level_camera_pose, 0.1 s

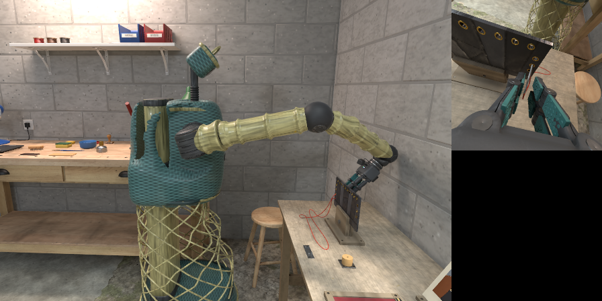R 587 466 1278, -66 75 4, 5 -1 100, 18. Base. Camera 1326, 0 22 98, 100 0 0
R647617570434575504505499600018 B500500500

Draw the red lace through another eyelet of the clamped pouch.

R652620569443582503505500600018
